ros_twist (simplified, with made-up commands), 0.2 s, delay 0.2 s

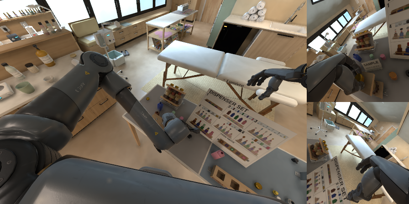R 524 -392 1247, 0 0 -100, 100 8 0, 68, tips 17 4 124, 27 89 125, 6 89 125, -16 89 121. L 386 -36 1029, 0 -1 -100, -96 -29 0, 23, tips 17 -26 123, 25 -65 125, 6 -65 125, -13 -40 66. Base. Camera 123 13 1580, 60 10 -79, 17 -99 0

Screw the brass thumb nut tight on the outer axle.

right_twist: {linear: {x: 0.000, y: 0.000, z: 0.000}, angular: {x: 0.00, y: 0.00, z: 0.00}}
right_gripper: {position: 0.068}
right_thumb: {thumb_x: 0.000, thumb_y: 0.000, thumb_z: 0.000}
right_index: {index_x: 0.000, index_y: 0.000, index_z: 0.000}
right_middle: {middle_x: 0.000, middle_y: 0.000, middle_z: 0.000}
right_ring: {ring_x: 0.000, ring_y: 0.000, ring_z: 0.000}
left_twist: {linear: {x: -0.001, y: -0.002, z: -0.001}, angular: {x: 0.01, y: 0.00, z: -1.86}}
left_gripper: {position: 0.007}
left_thumb: {thumb_x: 0.002, thumb_y: 0.005, thumb_z: 0.002}
left_index: {index_x: 0.000, index_y: 0.000, index_z: 0.000}
left_middle: {middle_x: 0.000, middle_y: 0.000, middle_z: 0.005}
left_ring: {ring_x: 0.000, ring_y: 0.000, ring_z: -0.013}
cmd_vel: {linear: {x: 0.000, y: 0.000}, angular: {z: 0.00}}
